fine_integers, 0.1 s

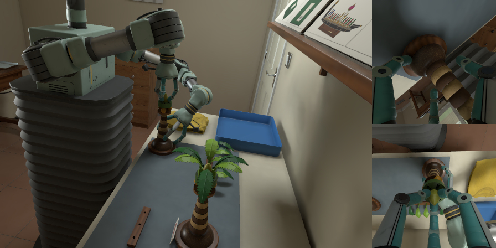R 335 116 261, 1 0 -100, 52 86 1, 18, tips 0 -16 146, 15 9 146, -15 9 147. L 353 126 74, -55 -32 -77, 10 -94 32, 99, tips 0 58 146, 50 -29 146, -49 -29 147. Base. Camera 571 -909 648, -12 89 -43, 98 18 10
33483,11597,26079,8403,30179,60,1769,0,-1642,14631,1488,861,14634,-1462,852,14676,35251,12636,7440,26747,50,-8307,9938,0,5768,14649,5038,-2921,14636,-4948,-2862,14661,0,0,0

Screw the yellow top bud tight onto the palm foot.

33415,11595,26057,15452,27247,3,208,0,-757,14242,275,146,13971,-173,65,13893,35156,12678,7111,26688,60,-8417,10846,0,5788,14647,6143,-3531,14533,-4981,-2872,14660,-6,-7,0
